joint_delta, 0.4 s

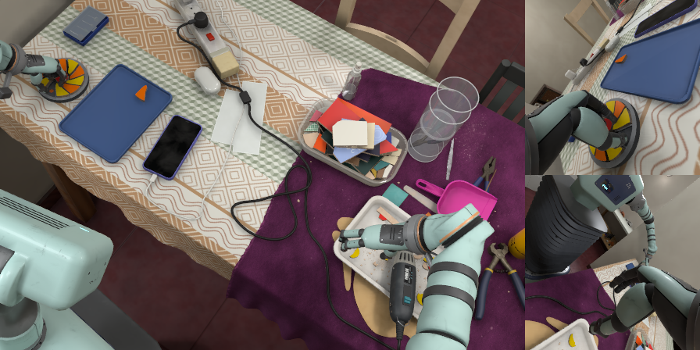R joints 102 70 -96 68 -61 104 40, 550 -275 171, 1 12 -99, -45 89 11, 61, tips 12 3 105, 18 76 105, 3 76 105. L joints 4 95 -15 96 118 -35 -17, 467 500 27, 0 0 -100, -94 34 0, 12, tips 12 -22 105, 12 -56 105, 5 -37 62. Torso joints 166. Base. Camera 134 -292 1155, 38 23 -90, 63 -77 7

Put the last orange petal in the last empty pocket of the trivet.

R500500500500500500500501t500500500i499501500m500500500 L500506502502504497503501t500500500i500500501m500500500 B500500500
